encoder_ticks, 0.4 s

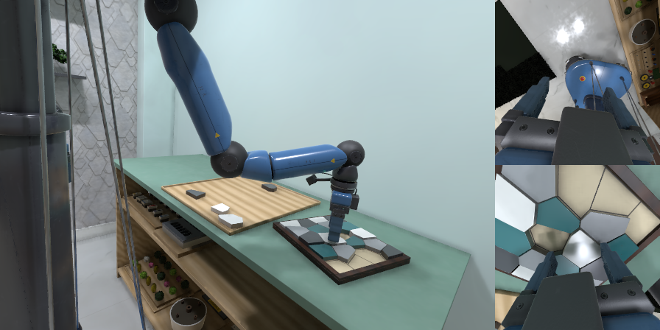R joints 89 20 84 0 -104 24, 88 -691 812, 0 0 -100, -92 39 0, 77. L joints 2 -17 127 0 -111 -2, 321 225 817, 0 0 -100, 0 -100 0, 94. Torso joints 657. Base. Camera -563 -367 1133, 97 -8 -23, -6 -99 11
3062,2275,3009,2050,861,2317,77,2074,1858,3498,2048,788,2022,94,657,0,0,2048

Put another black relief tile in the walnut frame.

2935,2255,3042,2049,847,2520,59,2074,1858,3498,2048,788,2022,94,657,0,0,2048
